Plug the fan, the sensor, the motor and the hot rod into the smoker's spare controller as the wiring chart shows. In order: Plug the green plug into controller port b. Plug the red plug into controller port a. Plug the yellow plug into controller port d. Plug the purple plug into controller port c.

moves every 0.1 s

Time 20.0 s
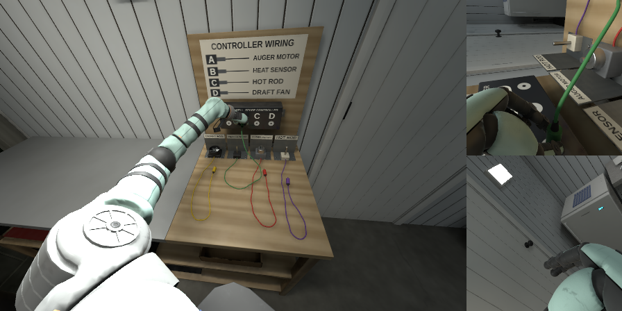C540 R624522257503511599597525494081t513490603i518589604m503590605e612549155 L507595421507572569401500511002t515469604i516447605m505462553e440577338 E536537

hold
hold
L499500501
L500499498
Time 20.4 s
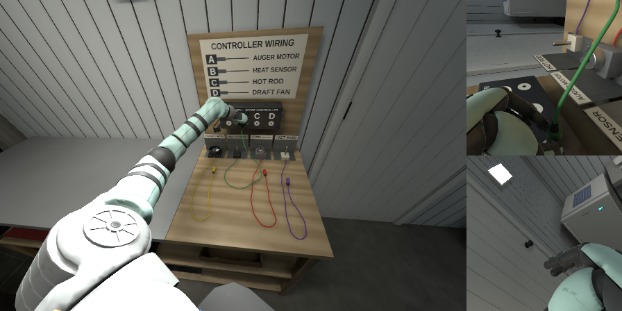C540 R624522257503511599597525494081t513490603i518589604m503590605e612549154 L507594420507572569401500510002t515470604i516448605m505462553e440577337 E536537

L500499497
L500498496
L500498496
hold
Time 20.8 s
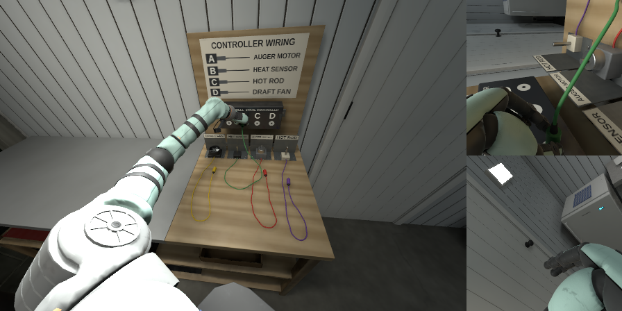C541 R624522257503512599597525494081t513490603i518589604m503590605e612549153 L507595419507572569401500510002t513470604i516448605m505462553e439577336 E536537

Lt504479491i502522490
hold
Lt503484493i502517493
Lt501494498i502506498
L500497498t500501500i502499500
Li502498500
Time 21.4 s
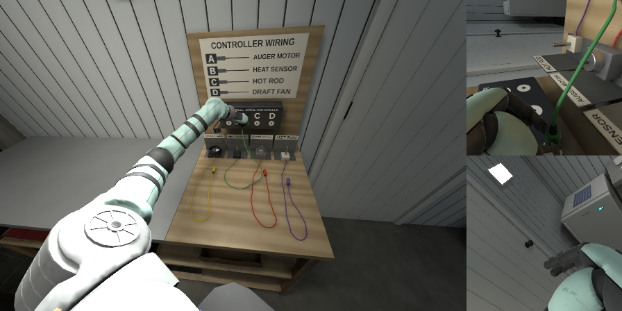C541 R623522257503512599597525494081t513490603i518589604m503590605e612549153 L507595419507572569401500510004t513471604i514447605m505462553e438577336 E536537

L500496496t500501500i502498500
L499491488t500501499i501498500
L500486479t500507500i500495501m500500501
L505484468t500510500i499493500m500501505
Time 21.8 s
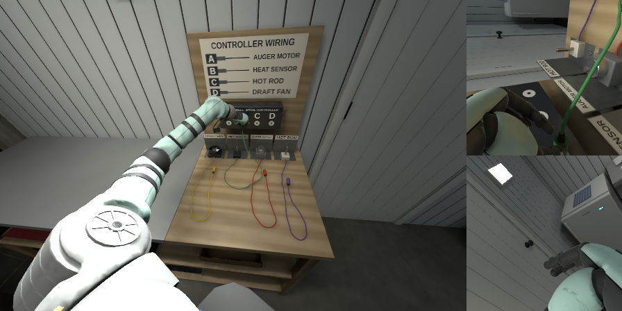C541 R624522257503512599597525494081t513490603i518589604m503590605e612549153 L507592414507572569401500510008t513474604i515444605m505462553e435577335 E536537

L512485460i498496500m500500505
L519492457500499500500m500500505
L525499457501498500500i498499500m500500505e501509497
L528501457501498499500e508513498
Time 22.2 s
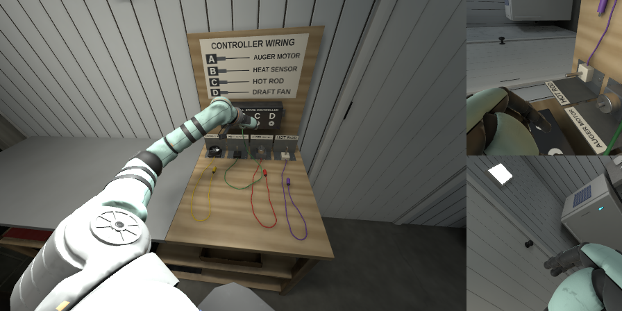C541 R624522257503512599597525494081t513490603i518589604m503590605e612549154 L515588396505571570400499508018t513482604i513440605m505463559e431578334 E536537

L529502457501498499500m500501503e512512499
L528507458m500500502e515514498
L527512460501499500500
L524521464501498500500
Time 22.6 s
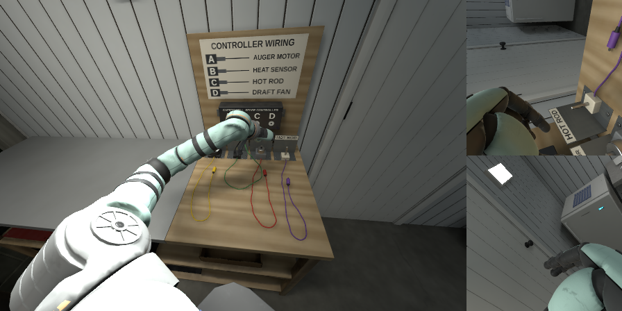C541 R624522257503512599597525494081t513490603i518589604m503590605e612549154 L528592378504570572400500505019t513483604i513439605m505463562e437585333 E536537

L521530470501498500500
L516538478501498500500
L511544487501498499500
L506546494
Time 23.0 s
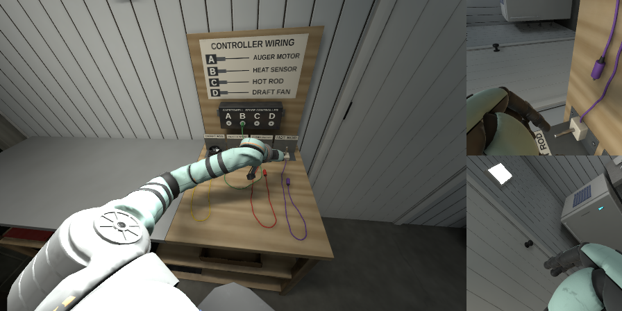C541 R624522257503512599597525494081t513490603i518589604m503590605e612549154 L535608368502568573400500502019t513483604i513439605m505463562e442596327 E536537

L502543499
L499534501
L499525501
L499513501
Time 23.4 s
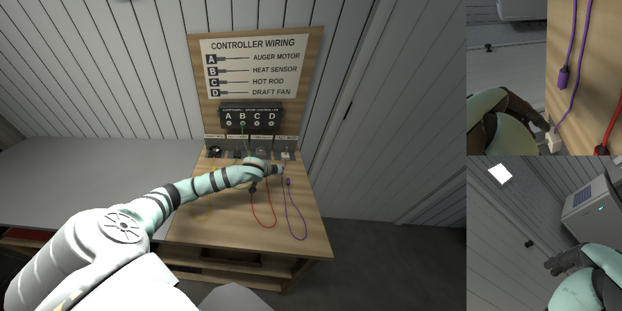C541 R624522257503512599597525494081t513490603i518589604m503590605e612549154 L536624368502568573400501502019t513483604i513439605m505463562e442603322 E536537

hold
hold
hold
hold
L497508504501500501500i500501500
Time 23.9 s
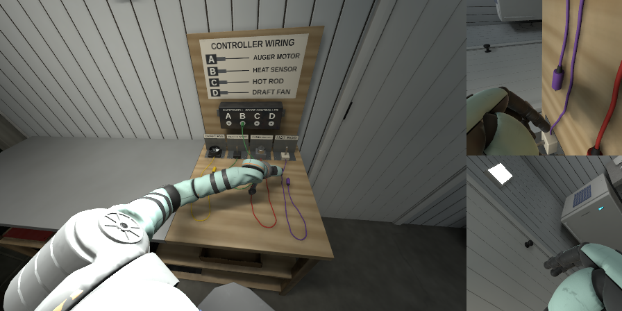C541 R624522257503511599597525494081t513490603i518589604m503590605e612549154 L536626369502568573400500502019t513483604i513439605m505463562e442603322 E536537

L494517508t500496499i500505499m500500499
L488516507t500499500i500501500m499500500
L484511505t500496500i500504500
L488509507500499500500t500500501i500501501m500500501
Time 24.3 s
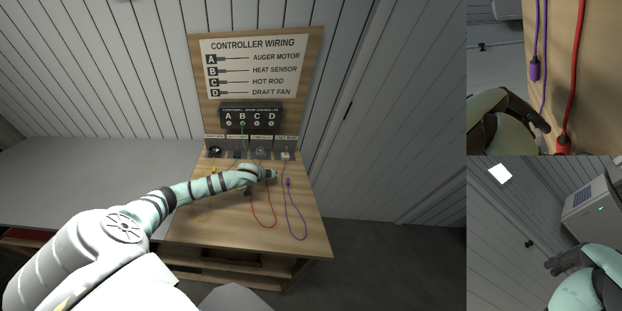C541 R624522257503512599597525494081t513490603i518589604m503590605e612549154 L531633372501568574400500502015t513480604i513441605m505463562e438604320 E536537

L495507509t500499500i500502500
L499504507t500494499i501507498m500500499
L500501503t500499500i500500499m500500499
Li500499500m499500500
